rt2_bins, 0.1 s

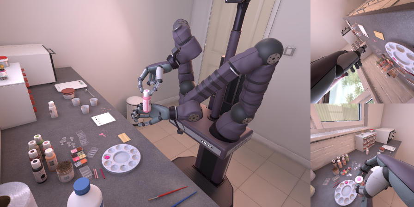R 521 -20 297, 54 20 -82, 38 -93 3, 21, tips 16 24 139, 23 60 140, 7 60 140, -9 35 59, -23 35 53. L 580 -2 166, 100 0 -7, 1 99 12, 0, tips 72 -109 89, 23 -80 119, 5 -84 127, -13 -77 120, -31 -68 103. Camera 910 514 594, -56 -68 -47, -79 61 5

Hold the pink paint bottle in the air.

0 128 128 120 128 128 128 243 128 128 128 128 128 128 128 128 128 128 128 128 128 128 128 128 128 128 128 128 128 255 128 128 128 128 128 128 128 128 128 128 128 128 128 128 128
